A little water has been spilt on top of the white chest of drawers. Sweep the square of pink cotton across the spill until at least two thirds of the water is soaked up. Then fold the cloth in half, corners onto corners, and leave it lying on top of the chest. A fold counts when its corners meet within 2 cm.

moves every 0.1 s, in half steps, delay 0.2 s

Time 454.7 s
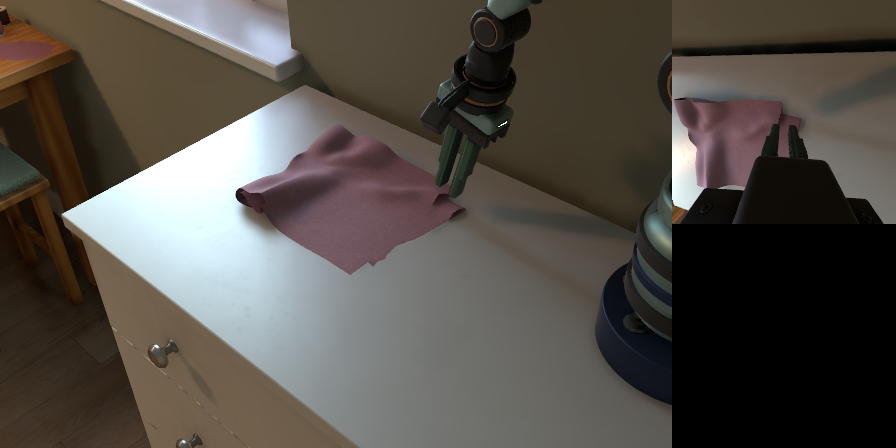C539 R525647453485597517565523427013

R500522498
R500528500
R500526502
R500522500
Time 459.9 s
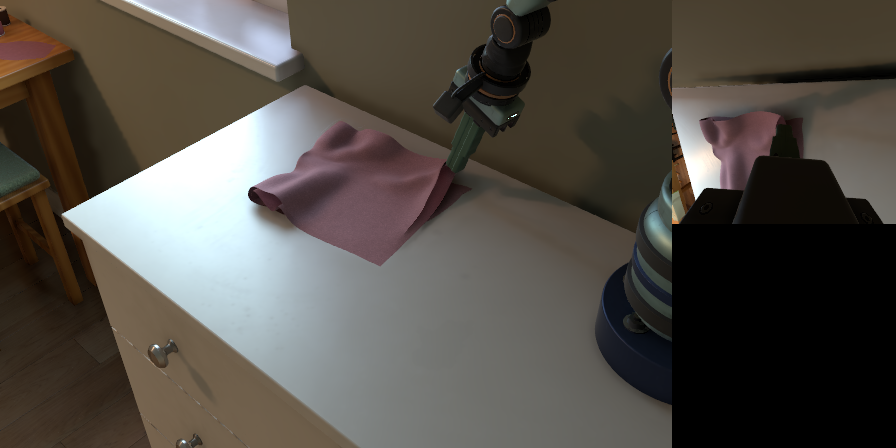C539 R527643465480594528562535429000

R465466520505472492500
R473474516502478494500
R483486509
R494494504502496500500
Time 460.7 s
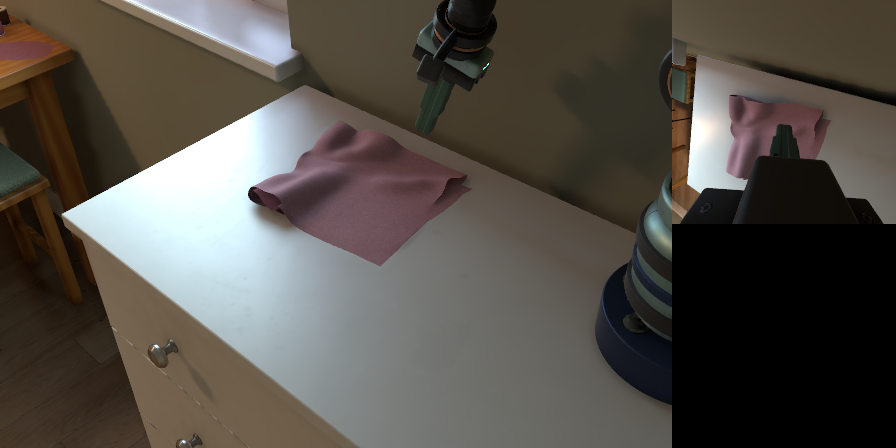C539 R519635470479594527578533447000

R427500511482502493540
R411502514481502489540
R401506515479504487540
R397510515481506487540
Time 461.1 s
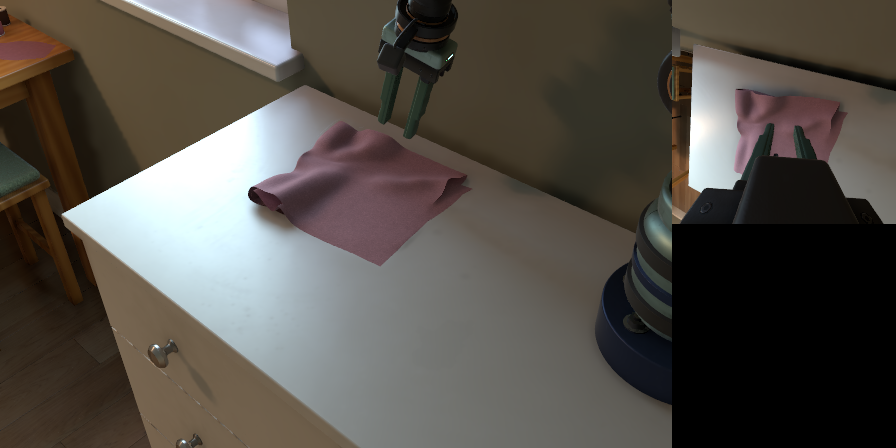C539 R506636472485597517579522443040

R401514513483508485500
R409518514485506485500
R427516511489506489500
R447512508493504491500
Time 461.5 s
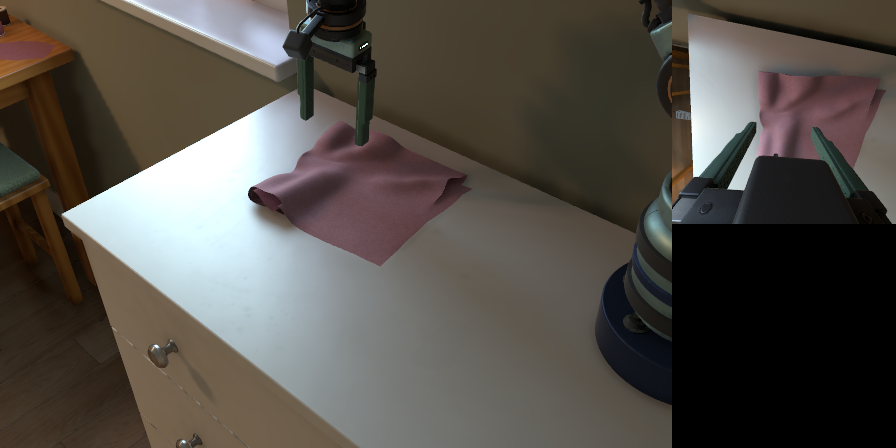C539 R486638476497600503578505437080

R472506504
hold
hold
R500500502
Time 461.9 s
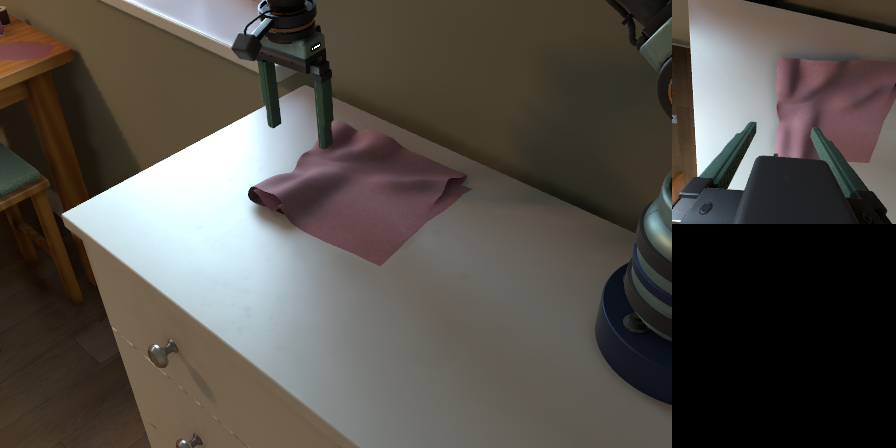C539 R479640477501600499577499436080

hold
R500502500500500500472
R504514500500498500500
R508528501500496500500
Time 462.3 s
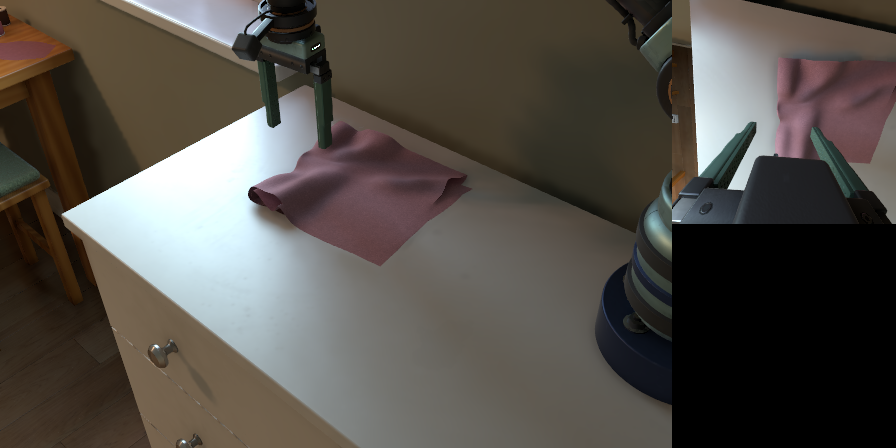C539 R479640477500600500577500436080

R508540503500494500500
R506544500
R504544500
R502538500500498500500
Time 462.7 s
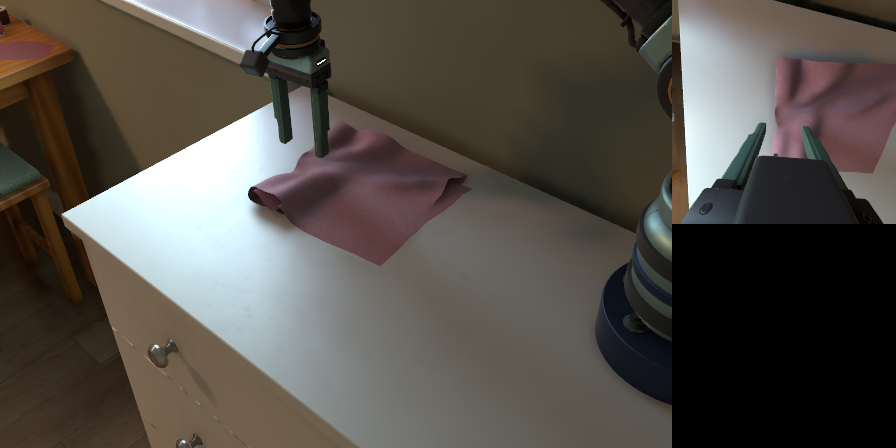C539 R480648477501600500579499439052

R500530502
R498520502
R500512500
hold
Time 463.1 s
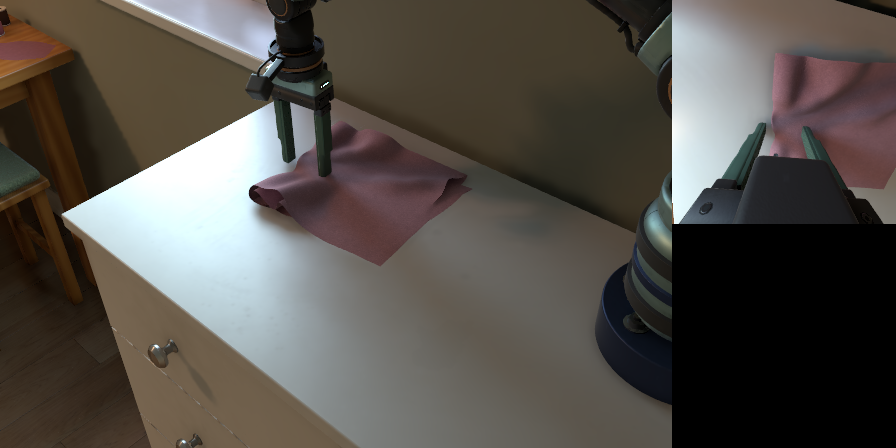C539 R480654477501600499579499439052

hold
hold
hold
hold
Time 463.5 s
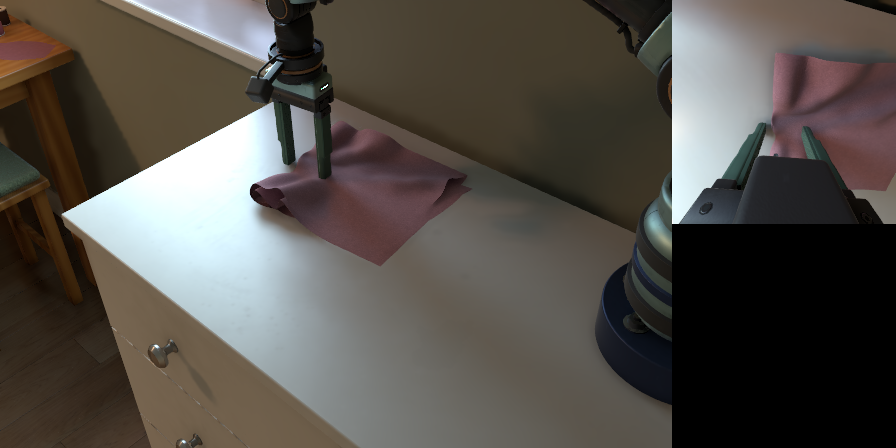C539 R480654477501600499579499439052

R500504500502500502460
R500504500502500502460
R500504500500500500490
R500504500500500500493
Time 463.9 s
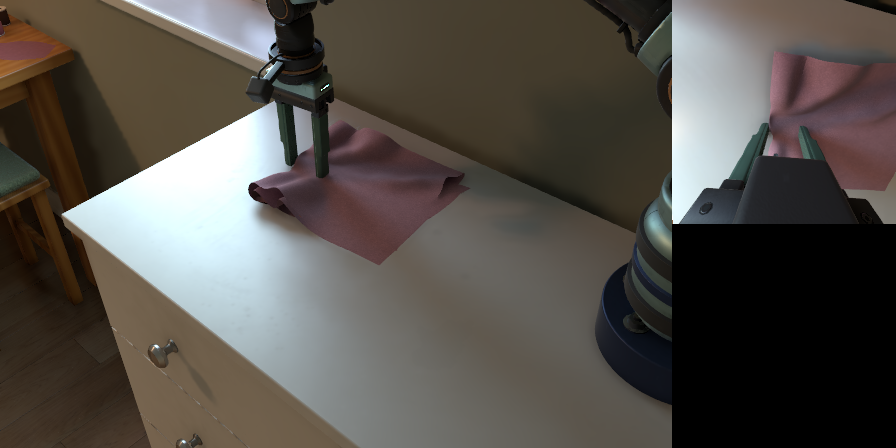C539 R480654477500600500579500439014

R500504498500500500482
hold
hold
hold
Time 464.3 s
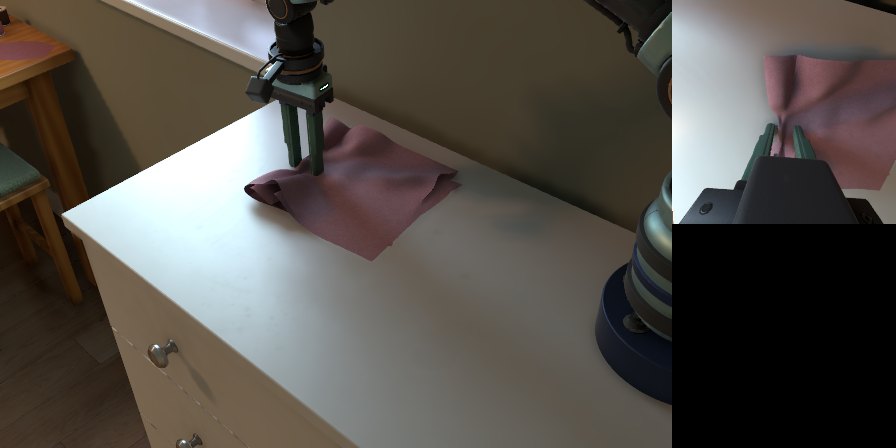C539 R480654477500600500579499439002

hold
hold
hold
hold
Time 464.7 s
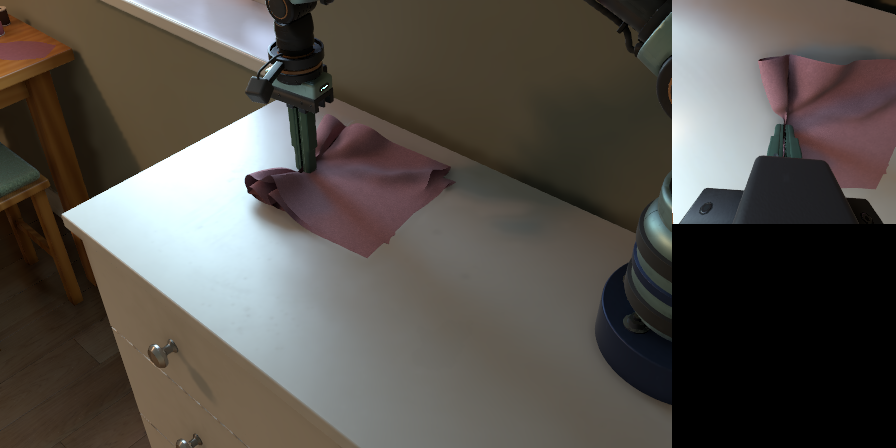C539 R480654477500600500579500439002

hold
hold
hold
hold
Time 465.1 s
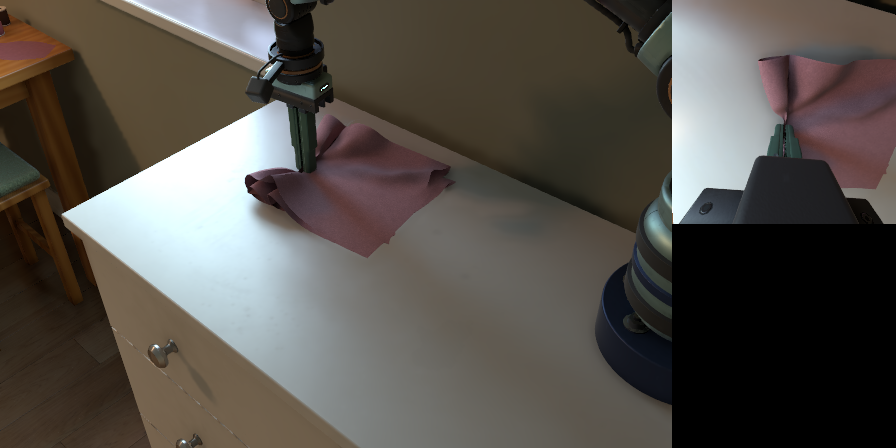C539 R480654477500600500579500439002

hold
R504488496502500502500
R511472493504500504500
R515456491506500506500
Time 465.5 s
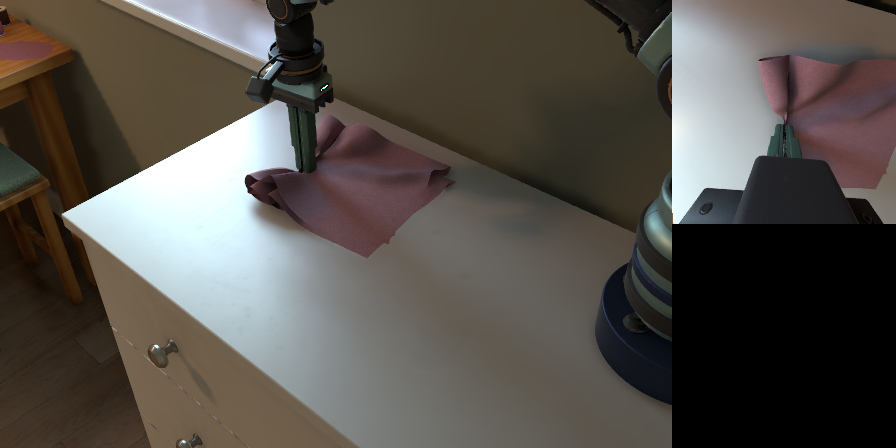C539 R480654477500600500579500439002

R519448487507500509500
R525448482509500511500
R532454476511500513500
R538464475511500513500
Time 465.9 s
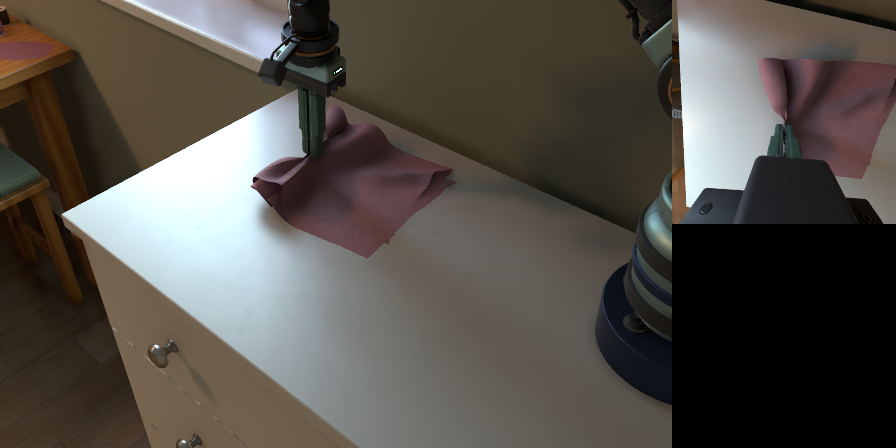C539 R484643474493600506579509440002

R542470473511500513500
R542480471513502515500
R544488469513502515500
R546500467513500515500
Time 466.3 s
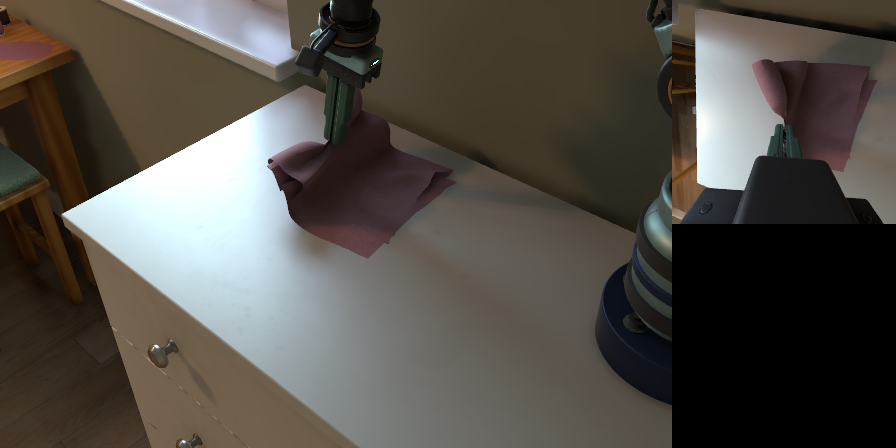C539 R492637468483597515577523441002

R546510467513500515500
R544520469513500515500
R542526473513500513500
R538532475511502511500
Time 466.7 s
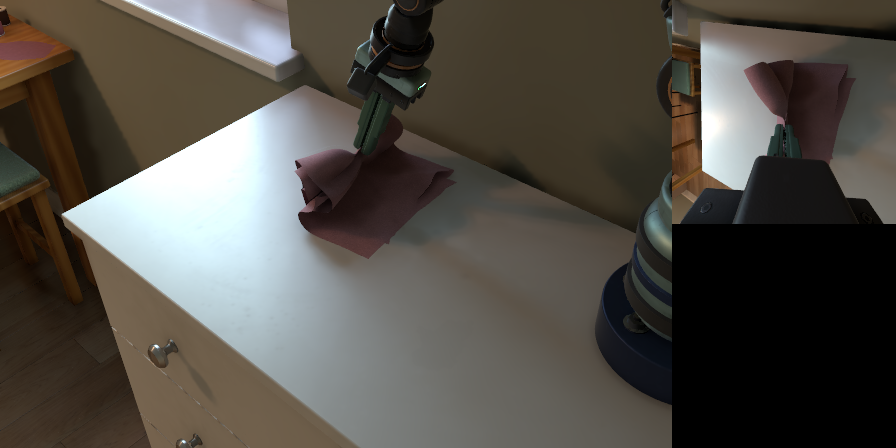C539 R502638461472593525574537444002

R534534476507502509500
R525530482506502506500
R517522489506500504500
R510512495
